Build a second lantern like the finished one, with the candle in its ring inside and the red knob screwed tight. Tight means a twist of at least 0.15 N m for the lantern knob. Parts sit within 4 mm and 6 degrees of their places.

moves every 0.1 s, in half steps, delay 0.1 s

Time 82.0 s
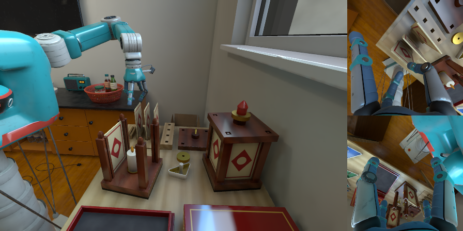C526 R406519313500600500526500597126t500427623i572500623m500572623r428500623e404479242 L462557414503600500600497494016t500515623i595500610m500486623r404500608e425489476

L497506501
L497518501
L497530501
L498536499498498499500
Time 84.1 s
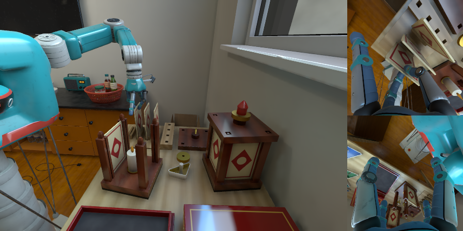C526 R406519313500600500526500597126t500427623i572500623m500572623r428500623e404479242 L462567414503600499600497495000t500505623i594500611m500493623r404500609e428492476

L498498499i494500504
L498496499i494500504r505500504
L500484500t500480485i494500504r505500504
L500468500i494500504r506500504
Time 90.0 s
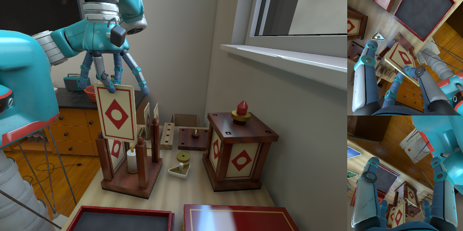C526 R406519313500600500526500597126t500427623i572500623m500572623r428500623e404479242 L466524339500600501479501402000t500504623i575500622m500494623r425500622e463483409

L497504501
hold
hold
hold
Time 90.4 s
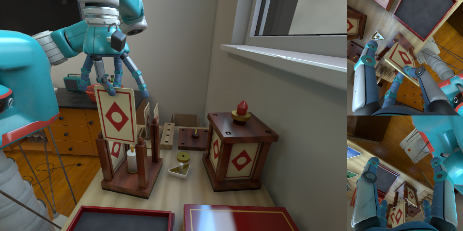C526 R406519313500600500526500597126t500427623i572500623m500572623r428500623e404479242 L466525339500600502479502402000t500504623i575500622m500494623r425500622e463484409

L497506501501500498500
L497516501
L499526502
L499536502t500481486m500530474r500500499
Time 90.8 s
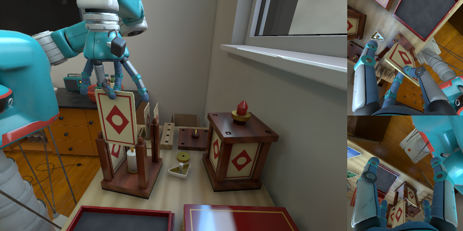C526 R406519313500600500526500597126t500427623i572500623m500572623r428500623e404479242 L466528339500600503479503402000t500504623i575500622m500494623r425500622e463485409

L497548501
L497556501
L497558501
L498558499
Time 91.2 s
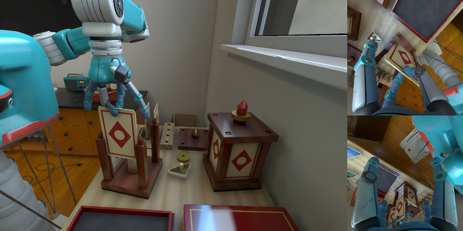C526 R406519313500600500526500597126t500427623i572500623m500572623r428500623e404479242 L466540339500600503479503402000t500504623i575500622m500494623r425500622e465490410

L497558501
L497558501
L497554501
L497548501
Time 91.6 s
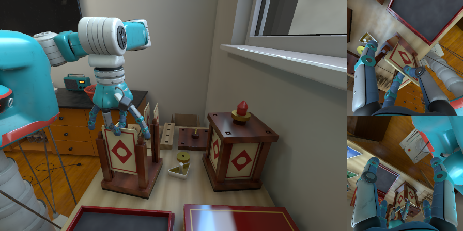C526 R406519313500600500526500597126t500427623i572500623m500572623r428500623e404479242 L466553339500600503479503402000t500504623i575500622m500494623r425500621e466497410

L499534502
L499522502
L498512499
L498508499
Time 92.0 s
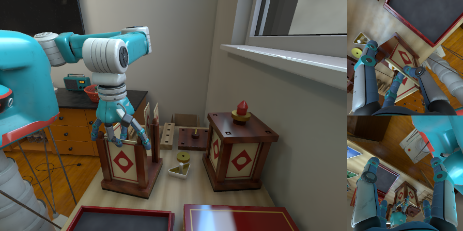C526 R406519313500600500526500597126t500427623i572500623m500572623r428500623e404479242 L466561339500600503479503402000t500504623i576500622m500494623r425500621e467502410

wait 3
Lt500490494m500517489
Lt500501500i500500501m500501500
Lt500501500i500500501m500499500
Lt500502500i499500500m500497500
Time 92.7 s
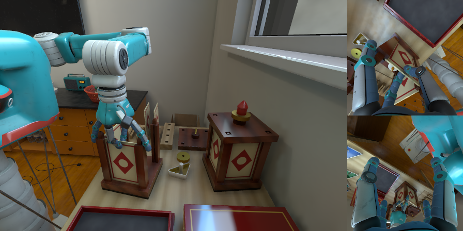C526 R406519313500600500526500597126t500427623i572500623m500572623r428500623e404479242 L466561339501600502479502402000t500506623i578500621m500493623r425500621e467502410

Lt500503499i500500499m500497499
Lt500508500i504500497m500493500r494500497
Li510500494r487500493
Li512500493
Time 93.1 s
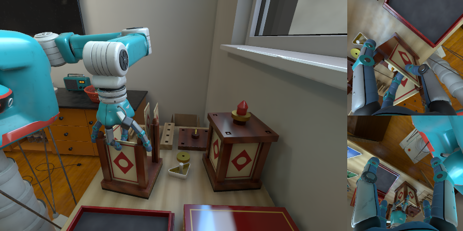C526 R406519313500600500526500597126t500427623i572500623m500572623r428500623e404479242 L466562339500600503479503402009t500511623i579500620m500488623r422500620e467503410

Li510500493m500498500r487500492
Li508500494r490500493
Li507500495
Li506500496r496500497
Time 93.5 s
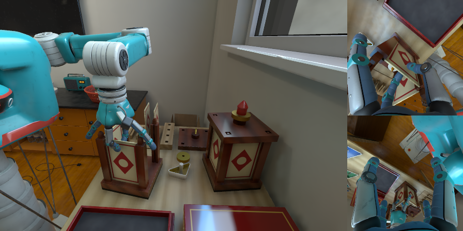C526 R406519313500600500526500597126t500427623i572500623m500572623r428500623e404479242 L466562339500600503479503402016t500514623i591500612m500485623r407500611e467503410

hold
Lr499500499
hold
L497490501e498490499
L497476501r498500498
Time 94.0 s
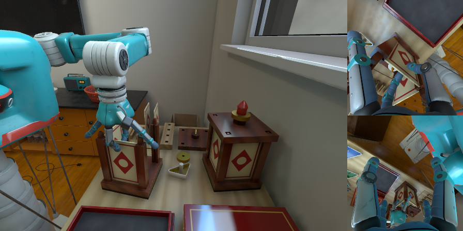C526 R406519313500600500526500597126t500427623i572500623m500572623r428500623e404479242 L466561339500600503479503402016t500514623i596500609m500485623r406500610e467503410

L500458504500496500500
L501442512500492500500
L501448525499484497500
L501470543499474497500
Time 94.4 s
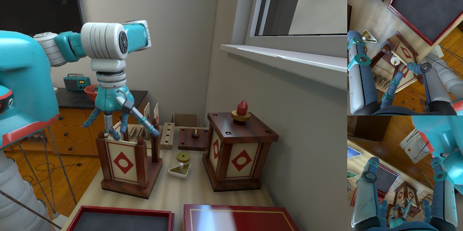C526 R406519313500600500526500597126t500427623i572500623m500572623r428500623e403479242 L467552341501600502483503401016t500514623i596500609m500485623r406500610e466498411

L503488553500466500500
L502496555500464500500
L502496555501464498500
L502496555499464497500
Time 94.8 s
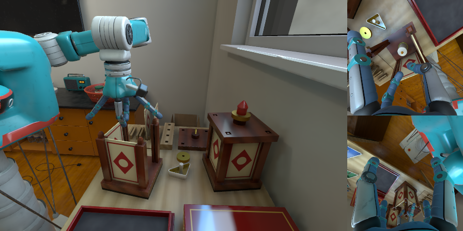C526 R406519313500600500526500597126t500427623i572500623m500572623r428500623e403479242 L467550352501600502509502400016t500514623i596500609m500485623r406500610e465495422

L502496555498464499500
L502496555500464500500
L502498555500464500500
L503498553501464498500
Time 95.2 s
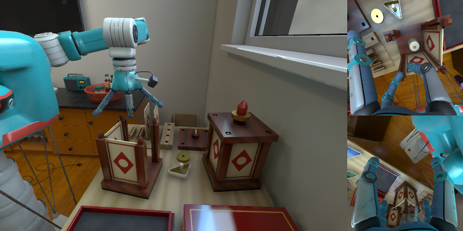C526 R406519313500600500526500597126t500427623i572500623m500572623r428500623e403479242 L468550364501600502536501407016t500514623i596500609m500485623r406500610e462494434

L503498553499464497500
L502498555498464499500
L504498555500464500500e472488548
L504498555501464498500
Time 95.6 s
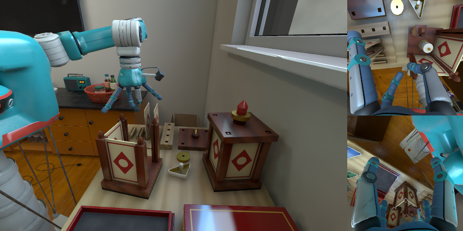C526 R406519313500600500526500597126t500427623i572500623m500572623r428500623e403479242 L469550376502600501560500420016t500514623i596500609m500485623r406500610e457493445

L503498553499464497500
L502500555498464499500
L502500555500464500500
L503500553500464500500
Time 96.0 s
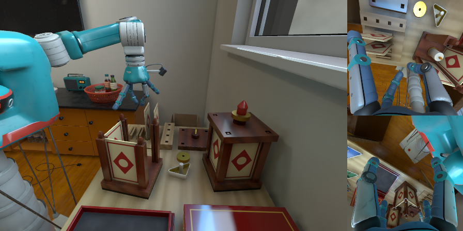C526 R406519313500600500526500597126t500427623i572500623m500572623r428500623e403479242 L470550388503600501580498440016t500514623i596500609m500485623r406500610e450491456

L503500553498466499500
L502500555498466499500
L502502555498464499500
L503504553500464500500
